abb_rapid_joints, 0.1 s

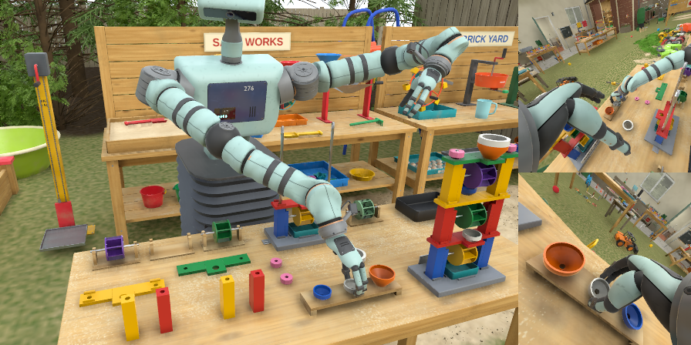R joints 86 -3 -79 22 66 -50 80, 664 92 39, 1 17 -99, 100 -5 0, 38, tips 13 14 104, 17 65 106, 4 64 105. L joints 68 98 -42 93 163 -85 17, 476 333 381, -27 -42 -87, -84 54 0, 81, tips 13 10 103, 18 -89 104, 3 -90 105. Torso joints 198. Base. Camera 1275 -373 594, -87 34 -37, 36 93 1
T_ROB_R: MoveAbsJ [86.3,-3.4,-79.1,22.5,66.2,-49.8,79.5], vmax, fine, tool0;
T_ROB_R: g_MoveTo 38.0;
T_ROB_R: Set_thumb [12.8,13.8,104.4];
T_ROB_R: Set_index [17.3,65.1,105.7];
T_ROB_R: Set_middle [3.7,63.8,105.5];
T_ROB_L: MoveAbsJ [67.9,97.7,-42.1,92.7,162.6,-85.2,16.6], vmax, fine, tool0;
T_ROB_L: g_MoveTo 80.6;
T_ROB_L: Set_thumb [12.8,10.3,103.3];
T_ROB_L: Set_index [17.8,-89.0,104.3];
T_ROB_L: Set_middle [3.4,-89.5,105.2];
Set_torso [198.4];
Set_base [0.0,0.0,0.0];

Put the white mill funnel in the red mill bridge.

T_ROB_R: g_MoveTo 31.2;
T_ROB_R: Set_thumb [12.8,15.2,104.4];
T_ROB_R: Set_index [17.3,59.2,105.7];
T_ROB_R: Set_middle [3.7,60.3,105.5];
Set_base [0.2,-0.1,0.0];
